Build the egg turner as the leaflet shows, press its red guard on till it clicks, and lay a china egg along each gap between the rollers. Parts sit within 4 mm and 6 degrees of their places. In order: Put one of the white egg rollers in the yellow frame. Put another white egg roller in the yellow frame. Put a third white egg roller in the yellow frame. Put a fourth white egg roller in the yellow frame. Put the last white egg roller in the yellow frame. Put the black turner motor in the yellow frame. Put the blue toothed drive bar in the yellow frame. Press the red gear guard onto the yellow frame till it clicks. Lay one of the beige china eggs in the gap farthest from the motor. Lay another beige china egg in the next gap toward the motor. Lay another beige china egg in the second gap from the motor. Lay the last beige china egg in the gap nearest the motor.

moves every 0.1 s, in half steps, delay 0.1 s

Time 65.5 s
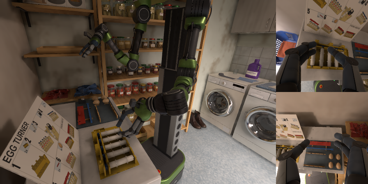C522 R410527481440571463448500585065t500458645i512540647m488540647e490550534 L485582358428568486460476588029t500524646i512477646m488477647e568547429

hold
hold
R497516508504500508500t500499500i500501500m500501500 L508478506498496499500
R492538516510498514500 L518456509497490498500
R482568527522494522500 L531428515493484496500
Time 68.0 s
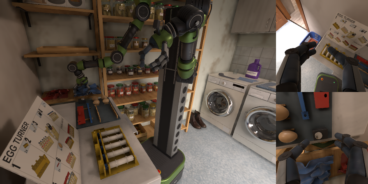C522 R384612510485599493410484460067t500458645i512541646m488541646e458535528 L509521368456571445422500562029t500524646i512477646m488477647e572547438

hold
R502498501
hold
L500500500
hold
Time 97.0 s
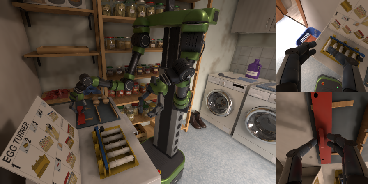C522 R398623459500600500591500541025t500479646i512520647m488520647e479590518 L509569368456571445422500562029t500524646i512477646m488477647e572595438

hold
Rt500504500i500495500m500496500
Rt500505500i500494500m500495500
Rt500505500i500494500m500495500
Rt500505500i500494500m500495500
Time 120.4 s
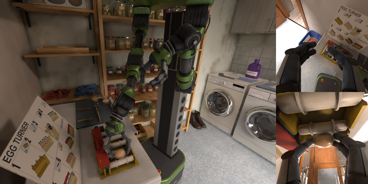C522 R480622364519588456592499539051t500467645i512537647m488534646e498537474 L510537368456571445422500562029t500524646i512477646m488477647e572563439

R501492506t500490500i500505500m500506500
R501492506t500490500i500502500
R500482507t500490500
R496464509t500491500
R491444521i500499500
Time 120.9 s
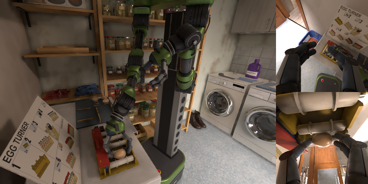C522 R481620365519588456592499539063t500460645i512540647m488539646e498539476 L510537368456571445422500562029t500524646i512477646m488477647e572563439

R487424537500500500500
R482424560508500503500t500500501
R476442587519500508500t500504500
R471466608528498512500t500505500
R465486621532498514500
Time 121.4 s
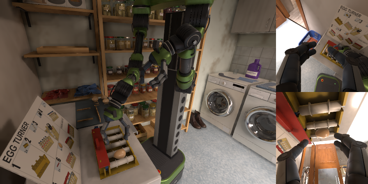C522 R477607374517590459592499538068t500455646i512540647m488540646e499549488 L509537368456571445422500562029t500524646i512477646m488477647e572563439

R463496624533500515500
R462500626533500515500t500501500
R462500626533500515500t500501500
R462500626533500515500
R462502626533500515500
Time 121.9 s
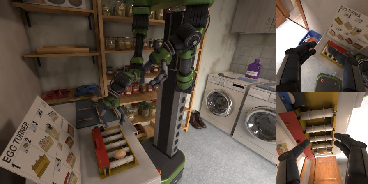C522 R469605401507598482592500539064t500459645i512540647m488540646e500556502 L509537368456571445422500562029t500524646i512477646m488477647e572563439

R462502626534498513500
R462502626534498513500
R462502626533500515500
R462502626535500516500
R462502626535500516500
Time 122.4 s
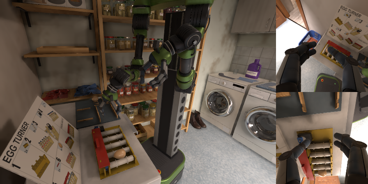C522 R460606429497600506592501539064t500459645i512540647m488540646e501561515 L509537368456571445422500562029t500524646i512477646m488477647e572563438

R463502624533500515500
R463504624533500515500
R463504624533500515500
R463502624533500515500
R463502624533500515500
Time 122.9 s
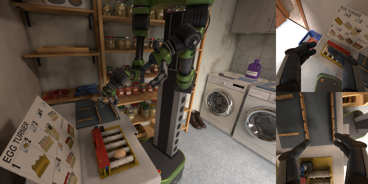C522 R451606456486594530592501540064t500459645i512540647m488540646e503564528 L509537368456571445422500562029t500524646i512477646m488477647e572563438

R463502624533500515500
R463502624533498515500
R463504624533498515500
R463506622533500515500
R465508614531500515500
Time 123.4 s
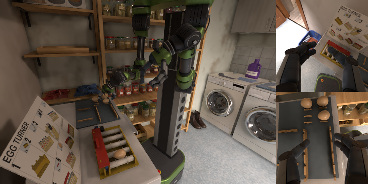C522 R443607484476582552591501541064t500459645i512540647m488540646e508565541 L509537368456571445422500562029t500524646i512477646m488477647e572563438

R471514598526500512500
R480526571516500508500
R487528544
R496520521
R497508508
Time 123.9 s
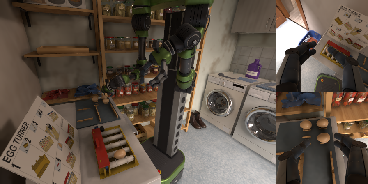C522 R437611503470570565591501541064t500459645i512540647m488540646e513564549 L509537368456571445422500562029t500524646i512477646m488477647e572563438

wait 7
R502500501
hold
hold
R502496501 L501496503
R502484501e498484499 L501482503e500484500
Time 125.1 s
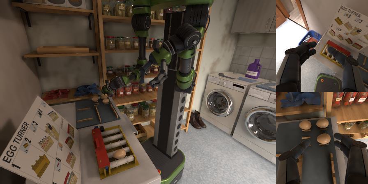C522 R436612504470570565591501541064t500459645i512540647m488540646e513564549 L509537368456571445422500562029t500524646i512477646m488477647e572563438

R502466501e498466499 L501464503e500466500
R502448501e498452499 L502446501e499450497
R502440501e500448500 L503440502e497446493
R502438501e500448500 L503440502e496446492
R501448503e500450500 L501448503e498448499
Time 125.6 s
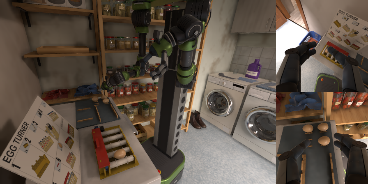C522 R436603504470570565591502541064t500459645i512540647m488540646e513557549 L509528368456571445422500562029t500524646i512477646m488477647e571555438

R501464503e498454499 L501462503e503456509
hold
hold
hold
L502498501
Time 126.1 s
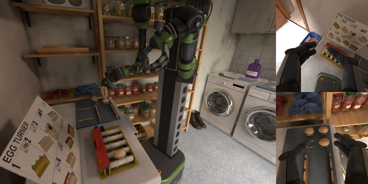C522 R436597504470570565591501541064t500459645i512540647m488540646e513549549 L509522368456571445422500562029t500524646i512477646m488477647e572547439

hold
hold
R498500503497510501500t500501500m500499500
R496504507494524498500t500504500i500497500m500497500
R492506509489540498500t500503500
R489510512485552497500i500498500m500498500
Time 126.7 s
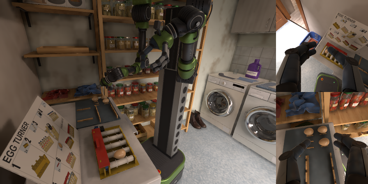C522 R436597504476572566594502533061t500461645i512539647m488539646e512550547 L510522368456571445422500562029t500524646i512477646m488477647e572548439

R487510513481562497500t500506500i500495500m500495500
R486512517478568497500t500501500i500499500m500499500
R488512518478572497500t500505500i500496500m500496500
R487512520481572497500t500499500i500499500m500499500
R487512520481572497500
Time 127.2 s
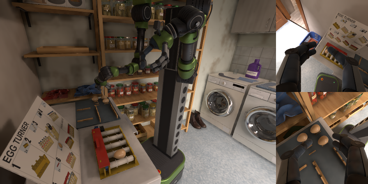C522 R434601507509581558599501484052t500465645i512535647m488535647e505550537 L509522368456571445422500562029t500524646i512477646m488477647e572548439

R487512520481570497500i500501500
R488512518478570497500
R488514518478570497500
R490514519479572496500
R490514519479572496500
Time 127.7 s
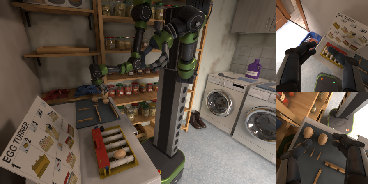C522 R431604511536588531576491436054t500464645i512535647m488534647e496549532 L509522368456571445422500562029t500524646i512477646m488477647e572548439

R493514517481568497500
R496516514482560498500
R501526510489540498500
R504534508494520498500
R505528503
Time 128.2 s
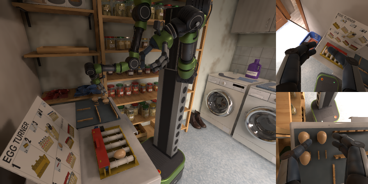C522 R430609513546589501541480411054t500464645i512535647m488534647e491548532 L509522368456571445422500562029t500524646i512477646m488477647e572548439

R503514502
R502504501
hold
hold
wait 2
R502498497504488501500t500495500i500504500m500505500
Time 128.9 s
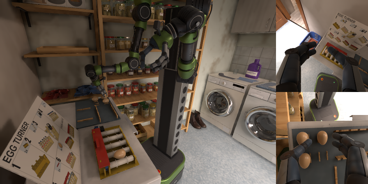C522 R431612513546589500540479411054t500464645i512535647m488534647e490548532 L509522368456571445422500562029t500524646i512477646m488477647e572548439

R504496493508476503500
R508494488512460503500t500496500i500504500
R510494485515450503500
R512492482518440502500
R513492480519434503500
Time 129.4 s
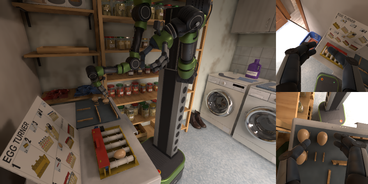C522 R432611511542589518561487422062t500460645i512539647m488539647e492548531 L509522368456571445422500562029t500524646i512477646m488477647e572548439

R516492479519432503500
R516492479521430504500
R515494481522430503500
R515494481522430503500
R514494483521430502500
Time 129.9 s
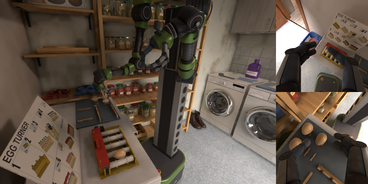C522 R434609507522584550593498463063t500460645i512539647m488539647e499549532 L509522368456571445422500562029t500524646i512477646m488477647e572548439

R515494484519430503500
R516496487519432503500
R515498488519432503500
R511502491519436503500
R509504494518442502500
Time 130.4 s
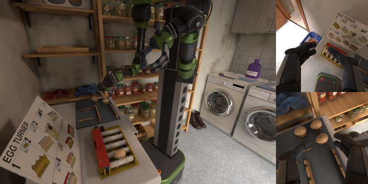C522 R436608504488574566599502515063t500460645i512539647m488539647e507550539 L509522368456571445422500562029t500524646i512477646m488477647e572548439

R506514499513458502500
R505524503506474502500
R502522504
R502512504500496500500
hold
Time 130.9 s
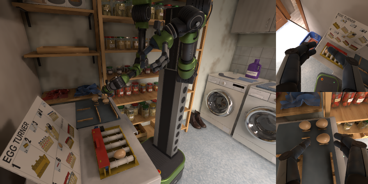C522 R437612503471569566592501539063t500460645i512539647m488539647e511550545 L509522368456571445422500562029t500524646i512477646m488477647e572548438

hold
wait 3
R498514506
R495528511
R493542517498502499500
R493548522
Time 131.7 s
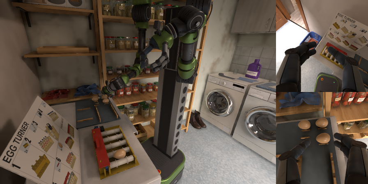C522 R436614504471569566592501539063t500460645i512539647m488539647e511550545 L509522368456571445422500562029t500524646i512477646m488477647e572548439

R493550522
R493548522
R493540517
R496530514
R499518509
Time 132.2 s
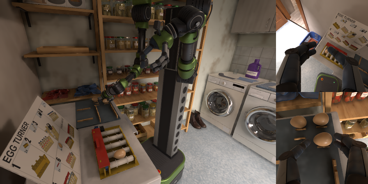C522 R435624508472570566592501538063t500460645i512539647m488539647e510550544 L509522368456571445422500562029t500524646i512477646m488477647e572548438

hold
hold
Rt500504500i500496500m500496500
Rt500505500i500495500m500495500
Rt500505500i500495500
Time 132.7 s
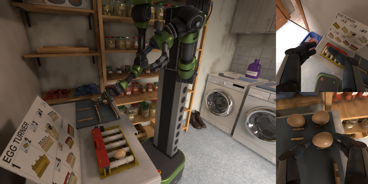C522 R434627509472570566592501539062t500460645i512539647m488539647e510550543 L509522368456571445422500562029t500524646i512477646m488477647e572548439

Rt500505500i500495500m500495500
Rt500505500i500495500m500495500
Rt500505500i500495500m500495500
Rt500499500i500500499m500495500
Rt500499500m500495500
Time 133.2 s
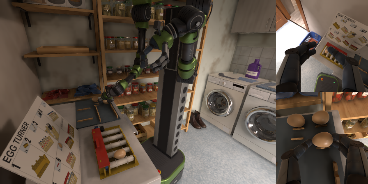C522 R434627509472570566592501539051t500466646i512534647m488534647e510550543 L509522368456571445422500562029t500524646i512477646m488477647e572548439

Rm500495500
Rt500501500m500499500
Rt500505499i500497500m500498499
Rt500509499i500494500m500496499
R499496502t500510498i500493500m500494499
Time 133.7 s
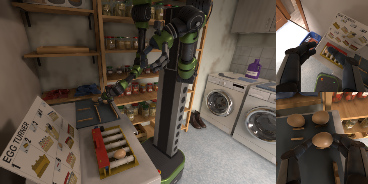C522 R434627509472570566592501539050t500466645i512534646m488531647e510550543 L509522368456571445422500562029t500524646i512477646m488477647e572548438

R499482502m500493499
R502462501t500509498i500492499m500492499
R504434498
R506414487
R514412464492500497500
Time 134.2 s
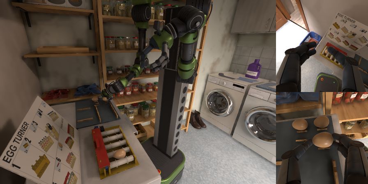C522 R434619509472570566592501539048t500467645i512534647m488531647e511550545 L509522368456571445422500562029t500524646i512477646m488477647e572548438

R521422435481500492500
R530448407472500488500
R534470388468500486500
R536488377467500485500
R540494375465500484500
